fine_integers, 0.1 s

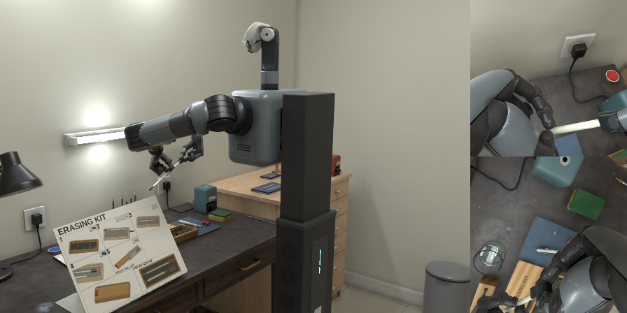R 605 -107 292, 12 85 -52, -23 -48 -84, 0, tips 15 35 123, 24 51 125, 6 45 64, -14 43 56. L 617 -40 244, -34 -58 -74, -90 -3 43, 0, tips 17 -37 107, 24 -52 109, 6 -44 67, -13 -42 60. Base. Camera -901 1301 696, 64 -75 -19, -76 -65 0
60505,-10738,29228,-20909,3223,110,0,1469,3493,12318,2384,5127,12471,560,4483,6353,-1356,4276,5618,61706,-3965,24388,18518,-15486,1558,0,1686,-3662,10738,2437,-5209,10929,560,-4374,6714,-1336,-4152,5988,0,0,0

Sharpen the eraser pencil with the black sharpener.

60411,-10676,29206,-20982,2814,-197,0,1469,3393,12318,2384,5227,12471,560,4489,6349,-1345,4280,5609,61649,-4181,24547,18508,-15525,1585,0,1986,-4662,10238,2337,-4009,10029,560,-4474,6614,-1336,-4151,5888,7,-8,3
